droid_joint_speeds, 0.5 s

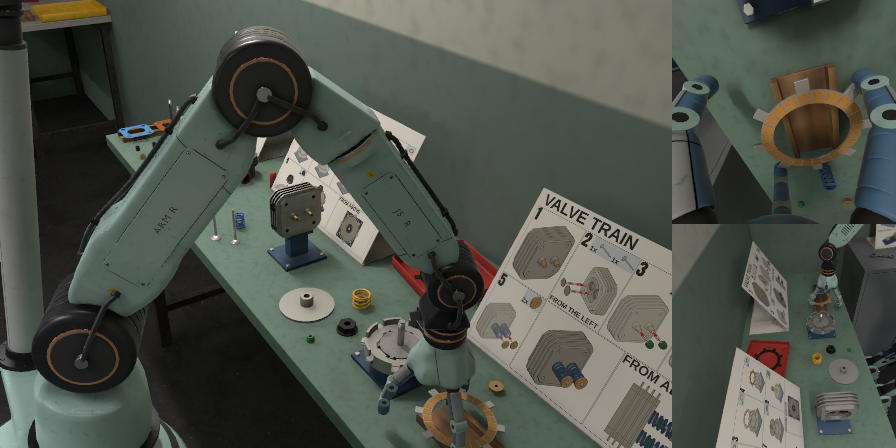R joints 25 23 114 6 35 16, 383 -188 43, 0 -1 -100, 71 -71 1, 142, tips 0 -78 147, 72 36 146, -71 35 146. Torso joints 251. Base. Camera -111 -691 769, 46 73 -50, 85 -53 1

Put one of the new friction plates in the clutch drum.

[0.00, -0.05, -0.01, -0.01, 0.06, 0.01, 0.10, 0.000, 0.000, 0.000, 0.000, 0.000, 0.000, 0.000, 0.000, 0.000, 0.000, 0.000, 0.000, 0.000]
